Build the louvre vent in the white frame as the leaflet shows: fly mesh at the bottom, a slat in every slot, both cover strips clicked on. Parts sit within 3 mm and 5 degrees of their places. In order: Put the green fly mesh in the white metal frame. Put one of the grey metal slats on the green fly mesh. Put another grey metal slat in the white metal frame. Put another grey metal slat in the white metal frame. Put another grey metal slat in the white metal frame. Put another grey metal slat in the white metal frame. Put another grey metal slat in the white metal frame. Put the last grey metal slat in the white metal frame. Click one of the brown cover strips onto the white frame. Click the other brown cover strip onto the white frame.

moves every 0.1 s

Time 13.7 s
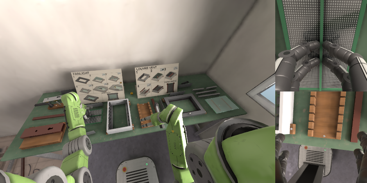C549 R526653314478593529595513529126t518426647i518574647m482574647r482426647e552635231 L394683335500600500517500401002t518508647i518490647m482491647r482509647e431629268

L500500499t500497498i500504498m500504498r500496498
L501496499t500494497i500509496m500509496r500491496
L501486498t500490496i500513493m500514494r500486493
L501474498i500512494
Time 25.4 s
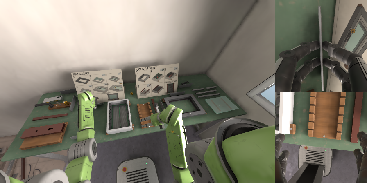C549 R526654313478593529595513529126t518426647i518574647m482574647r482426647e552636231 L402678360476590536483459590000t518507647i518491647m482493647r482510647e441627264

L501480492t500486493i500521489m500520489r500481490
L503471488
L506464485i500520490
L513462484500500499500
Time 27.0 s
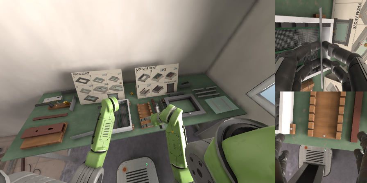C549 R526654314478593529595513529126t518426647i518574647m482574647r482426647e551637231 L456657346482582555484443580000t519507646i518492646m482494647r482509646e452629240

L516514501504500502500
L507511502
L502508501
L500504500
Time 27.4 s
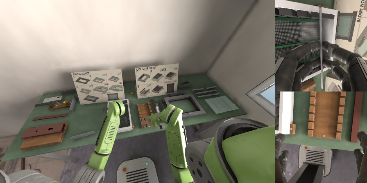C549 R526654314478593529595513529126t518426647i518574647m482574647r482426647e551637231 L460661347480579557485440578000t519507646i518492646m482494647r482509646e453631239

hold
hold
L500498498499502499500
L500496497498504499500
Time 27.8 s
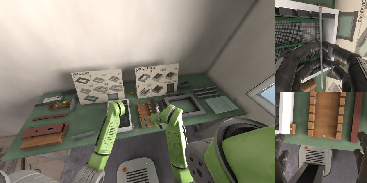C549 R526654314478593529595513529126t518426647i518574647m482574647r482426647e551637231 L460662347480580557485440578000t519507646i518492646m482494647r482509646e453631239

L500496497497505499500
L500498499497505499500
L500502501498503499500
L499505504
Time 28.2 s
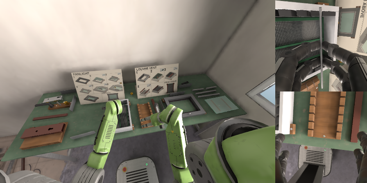C549 R526654314478593529595513529126t518426647i518574647m482574647r482426647e551637231 L460661347486582555490443582000t519507646i518492646m482494647r482509646e453630240

L499508504
L498508504
L498505503500499501500
L499504502500499502500t500486493i500519491
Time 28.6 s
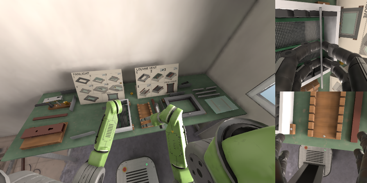C549 R526654314478593529595513529126t518426647i518574647m482574647r482426647e551636231 L460664349486582555489444582000t519507646i518492646m482494647r482509646e453631241

L500505503500498503500
L501506504499497504500
L501508507499497504500
L501512509500498503500
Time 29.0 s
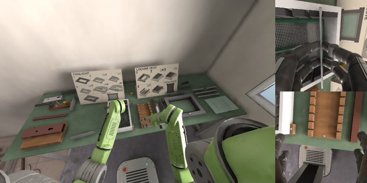C549 R526654314478593529595513529126t518426647i518574647m482574647r482426647e551637231 L460667351480582553489444582000t519507646i518492647m482494647r482509646e454631245

L500515510
L499515510
L498512507
L499507504
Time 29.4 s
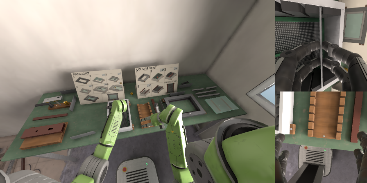C549 R526654313478593529595513529126t518426647i518574647m482574647r482426647e551636231 L459673355477582553489444582000t519507646i518492647m482494647r482509646e455632248

L499503501
hold
L500499499
hold
R500499500t500503500i500498500m500498500r500502500 Lt500489495i500514494m500515493r500486494
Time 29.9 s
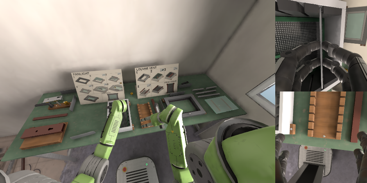C549 R526654314478593529595513529126t518426647i518574647m482574647r482426647e551636231 L459675356478582553489444582000t519507646i518492647m482494647r482509646e455633248

R500499504500502500500t500508500i500492500m500492500r500508500 Lt500496498i500505498m500505498r500495498
R501498511500505500500t500512500i500488500m500488500r500512500 L500498498t500501500i500499500m500499500r500501500
R501497520500509499500t500510500i500489500m500489500r500511500 Lt500501500i500499500m500499500r500501500
R502497528500513499500t500508500i500489500m500489500r500511500 L500497498t500502500i500498500m500498500r500502500
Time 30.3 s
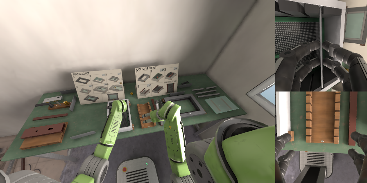C549 R526654319481593530597512522108t518438647i518562647m482562647r482438647e551637236 L459674356478582553489444582002t519509647i518490647m482492647r482511646e455633248

R502497536500517499500t500506500i500489500m500489500r500511500 L501495497t500502500i500498500r500502500
R503497541501519500500t500505500i500489500m500489500r500511500 L501491495t500505499i500495499m500494499r500505499
R503498544501519501500t500505500i500489500m500489500r500511500 L499483494t500504500r500504500
R504500544501519502500t500507500i500489500m500489500r500511500 L497476494499501501500t500502500i500498500m500497500r500501500
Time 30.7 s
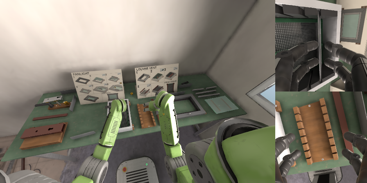C549 R528653338490593534599513494085t518446647i518548647m482548647r482452647e547638252 L459669354478582553490444582011t519513646i518486646m482487646r482515646e455632247

R503501540501517503500t500508500i500489500m500489500r500511500 L491472495497504501500t500504500i500496500m500495500r500503500
R503501533501515503500t500509500i500489500m500489500r500511500 L484473496495507502500r500502500
R502501524501511502500t500509500i500488500m500488500r500512500 L474478498494510502500t500503500
R502501515502507502500t500509500i500488500m500488500r500512500 L467485500493513502500
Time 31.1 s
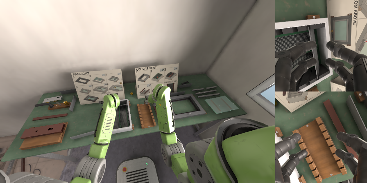C550 R529654351493593536595517475061t518457647i518534647m482534647r482466647e545638265 L451659353482585550501450586018t519517646i518483646m482484646r482517646e453628247

R501500507t500508500i500494500m500494500r500506500 L461490501492516503500
R500499501501501500500t500511500i500494500m500494500r500506500 L458492502491517503500
Rt500512499 L457494502492517504500
Rt500504499i500493498m500493498r500507498 L457495502493517505500
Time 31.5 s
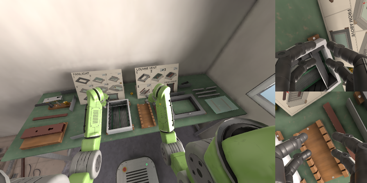C549 R529654352494593537595517473040t518470647i518527647m482527647r482473647e545638266 L434657354489590543525461588018t519517646i518483646m482483646r482517646e449624253

Rt500512497i500479494m500479494r500521494 L458497501494517506500
Rt500503500i500500499m500500499r500500499 L458497501496517507500
Rt500508499i500492498m500492498r500508498 L459499501497517509500
Rt500498502i500510503m500510503r500490503 L459499501497517511500
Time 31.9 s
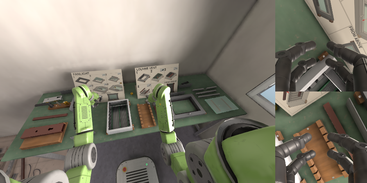C550 R529654352493593537595517473025t518477645i518518644m482518644r482482644e545638266 L416656354490591540550470581018t519517646i518483646m482483646r482517646e444621258

Rt500498501i500507502m500507502r500493502 L460500501497516512500
L459499501497516512500
L459500501497516512500
L460499501497516511500
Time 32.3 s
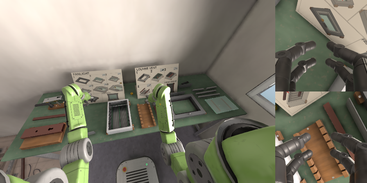C550 R529654352493593537595517473035t518474647i518525647m482525647r482475647e545638266 L399656355484591538572484567018t519517646i518483646m482483646r482517646e439618262

L461500501497516512500
L462501501496515512500
L463502501495514513500
L464503502494513513500
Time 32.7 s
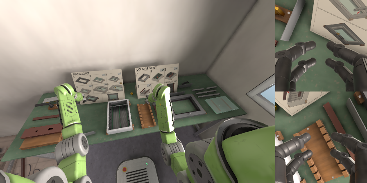C549 R529654352494593537595517473035t518474647i518526647m482526647r482474647e545638266 L382657356477590536586502550018t519517646i518483646m482483646r482517646e433616266

L465505502493513514500
L466506501493512514500
L467506501493512514500
L467505501492512513500
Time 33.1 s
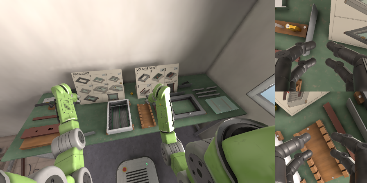C550 R529654352494593537595517473035t518474647i518526647m482526647r482474647e545638265 L367660357466589531592524532018t519517646i518483646m482483646r482517646e428614270

L468507502492511512500
L471510503493509511500
L476512503495507509500
L482512503497505506500
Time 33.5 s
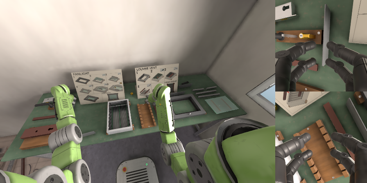C550 R529654352494593537595517473035t518474647i518526647m482526647r482474647e545638265 L355665358458586527591539517018t519517646i518483646m482483646r482517646e423613275

L490510502
L495507501500501502500
L499503500500500501500
hold
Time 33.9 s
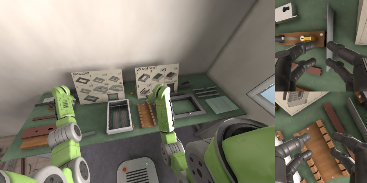C550 R529654352494593537595517473035t518474647i518526647m482526647r482474647e545638265 L352668359457586527590541516018t519517646i518483646m482483646r482517646e422613277

hold
L501500499
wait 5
L501501499
L501504499
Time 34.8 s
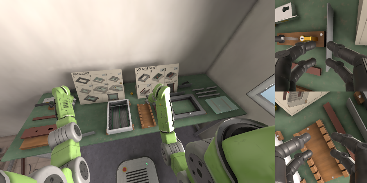C550 R529654352494593537595517473035t518474647i518526647m482526647r482474647e545638265 L352668359457586527590541516018t519517646i518483646m482483646r482517646e422613277

L501508499
L501511499
L501514499
L501515499
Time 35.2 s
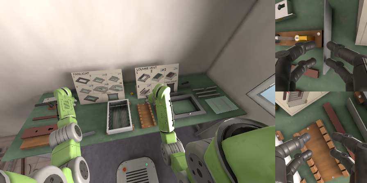C550 R529654352494593537595517473035t518474647i518526647m482526647r482474647e545638265 L353672359457586527590541516018t519517646i518483646m482483646r482517646e422615277

L501513499
L501512499t500498500i500502500m500502500r500499500
L501509499t500495500i500504500m500504500r500496500
L501506499i500504500m500504500
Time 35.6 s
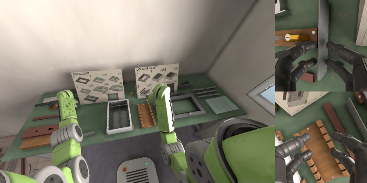C550 R529654352494593537595517473035t518474647i518526647m482526647r482474647e545638265 L353678359457586527590540516016t519516646i518484646m482484646r482516646e422616277

L501502499t500495500i500504500m500504500r500496500
Lt500495500i500504500m500504500r500496500
Lt500495500i500505500m500504500r500496500
Lt500495500i500505500m500505500r500496500
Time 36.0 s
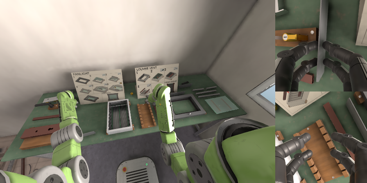C550 R529654352494593537595517473035t518474647i518526647m482526647r482474647e545638265 L353680359457586527590540516004t519509647i518489647m482489646r482511646e422617277

Lt500498500i500505500m500505500r500496500
Lt500501500i500500499m500502500r500496500
Lt500496498i500505497m500504498r500496498
L501497499t500490496i500512495m500510495r500489495
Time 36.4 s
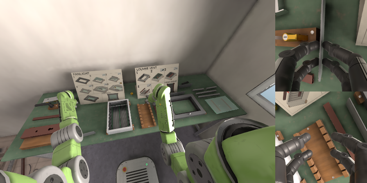C550 R529654352494593537595517473035t518474647i518526647m482526647r482474647e545638265 L353680359457586527590540516002t519509647i518490646m482491647r482509647e422617277

L501494499t500485493i500518492m500518491r500483491
L502493500t500485493i500519491m500519491r500482491
L505489500t500486493m500518491
L509484501i500519491
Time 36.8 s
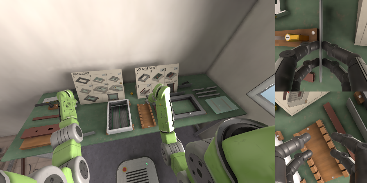C550 R529654352494593537595517473035t518474647i518526647m482526647r482474647e545638265 L354677359457586527590541516000t519506646i518492646m482493646r482508646e422616277

L513476501
L516468500
L515462497501499498500
L512461491503499495500
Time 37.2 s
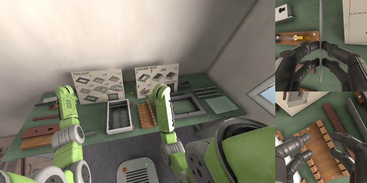C550 R529654352494593537595517473035t518474647i518526647m482526647r482474647e545638265 L359667359457586528590540516000t519506646i518492646m482493646r482508646e425614275

L508464485505498493500
L508471479506496490500
L514477478507493489500
L524483480507491489500
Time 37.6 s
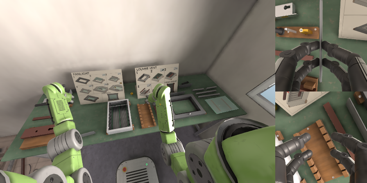C550 R529654352494593537595517473035t518474647i518526647m482526647r482474647e545638265 L363653353465588533593529523000t519506646i518492646m482493646r482508646e427613268

L536487484507488491500
R502500499 L548488489506486492500
L555490492506485492500
L558490493506484493500
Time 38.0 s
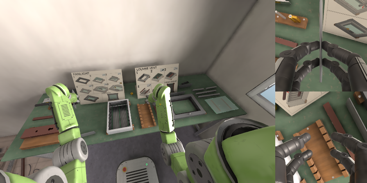C549 R529654352494593537595517473035t518474647i518526647m482526647r482474647e545639265 L382647347470588537589512544000t519506646i518492646m482493646r482508646e436616260

L558490493505484493500
R500499499 L558490493505484492500e519509488
Re500499501 L558491493506484492500e517513492
L558491493506484493500
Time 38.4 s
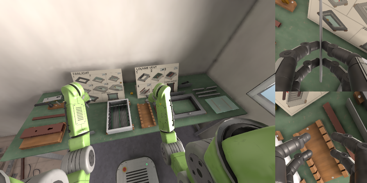C549 R529653352494593537595517473035t518474647i518526647m482526647r482474647e545638266 L406642345470588538577499564000t519506646i518492646m482493646r482508646e445619254

L557491494506484493500
L556493494506484492500
L552496494506484492500
L547500494506483493500
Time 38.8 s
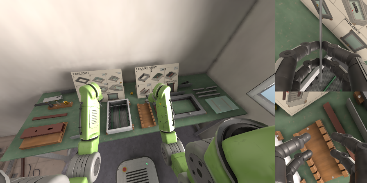C549 R529653352494593537595517473035t518474647i518526647m482526647r482474647e545637266 L426639343470587539562487577000t519506646i518492646m482493646r482508646e450620250

L542505495507483493500
L536509496508483493500
L533513496508484493500
L531513496508484493500
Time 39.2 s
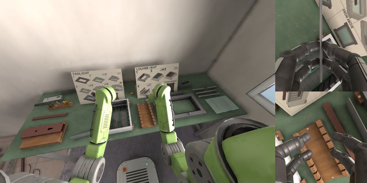C549 R529653352494593537595517473035t518474647i518526647m482526647r482474647e545637266 L445643342468585541537472589000t519506646i518492646m482493646r482508646e454624248

L531513496509484492500
L530514497509484492500
L530514497509484493500
L530514496509484493500
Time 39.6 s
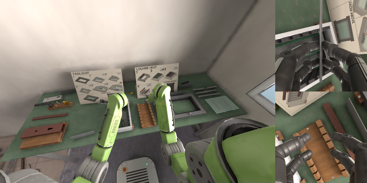C549 R529653352494593537595517473035t518474647i518526647m482526647r482474647e545637266 L456648341467584544515459590000t519506646i518492646m482493646r482508646e456629247

L528515497508485493500
L524517498507486493500
L519517499506489494500
L512516500505493496500
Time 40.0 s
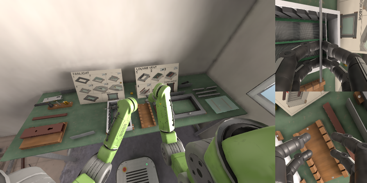C549 R529653352494593537595517473035t518474647i518526647m482526647r482474647e545637266 L468656340465582546490448585000t519506646i518492646m482493646r482508646e458632247

L506514501503496497500
L502511501
L499507501
hold
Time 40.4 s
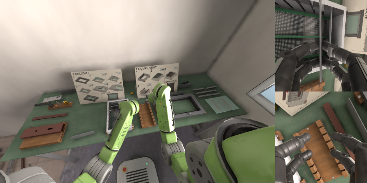C549 R529653352493593537595517473035t518474647i518526647m482526647r482474647e545637266 L469661341465581547485446583000t519506646i518492646m482493646r482508646e458634247

hold
hold
L500500499
L501501499500500501500
L501502500501501502500i500518492r500482491
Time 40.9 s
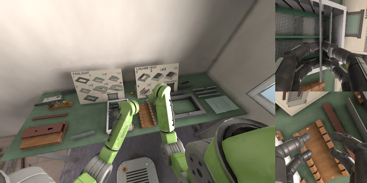C549 R529653352493593537595517473035t518474647i518526647m482526647r482474647e545637266 L469661342465581547485446583000t519506646i518492646m482493646r482508646e458634247

L500503502
L499505503500501501500
L499506504500501501500
L499506504
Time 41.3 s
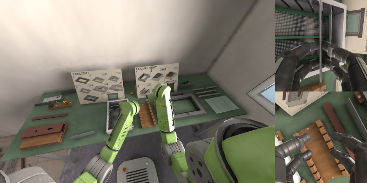C549 R529653352493593537595517473035t518474647i518526647m482526647r482474647e545637266 L469663343464580547488446583000t519506646i518492646m482493646r482508646e459635247

L498506503500500501500
L498505502500499502500
L498504502500498502500
L500504503500498503500
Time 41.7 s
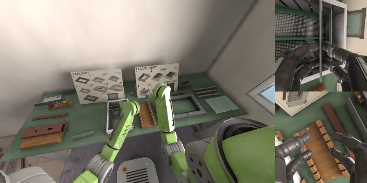C549 R529653352493593537595517473035t518474647i518526647m482526647r482474647e545637266 L469666345462580547488445583000t519506646i518492646m482493646r482508646e459635248

L501507504500498504500
L501509506500498503500
L500511507499498502500
L499509506
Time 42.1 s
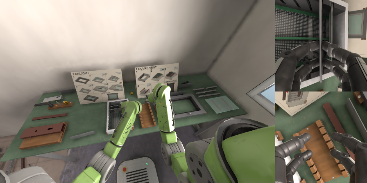C549 R529653352494593537595517473035t518474647i518526647m482526647r482474647e545637265 L469670347457578545488445583000t519506646i518492646m482493646r482508646e461635252

L499506503
hold
L500500499
hold
hold
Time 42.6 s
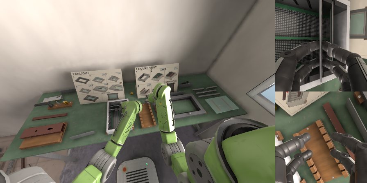C549 R529653352493593537595517473035t518474647i518526647m482526647r482474647e545637265 L469671349456578545488446583000t519506646i518492646m482493646r482508646e462636253

R505499499500501500500 Lt500493496i500509496m500508496r500490495
R512499499500503500500 L500499498t499500500i500501500m500501500r500499500
R521499498500506500500 L500498497t500501500i500499500m500499500r500501500
R530499498500509500500 L500497497t500501500i500498500m500498500r500501500
